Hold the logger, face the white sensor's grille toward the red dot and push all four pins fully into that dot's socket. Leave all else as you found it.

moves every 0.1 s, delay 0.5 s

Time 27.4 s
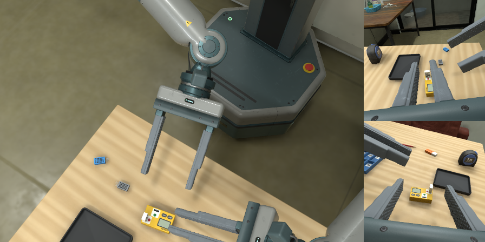C565 R493682305470544416406500534081e462624424 L497678285413536533535500594022e613662326

hold
hold
hold
hold
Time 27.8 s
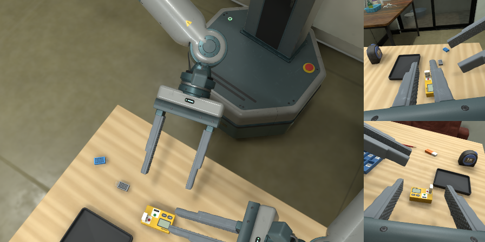C565 R493682305470544416406500534081e462624424 L497678285413536533535500594022e613662326

hold
hold
hold
hold
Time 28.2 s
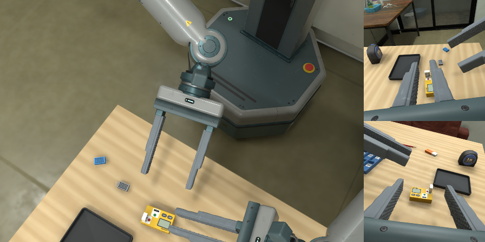C565 R493682305470544416406500534081e462624424 L497678285413536533535500594022e613662326

done
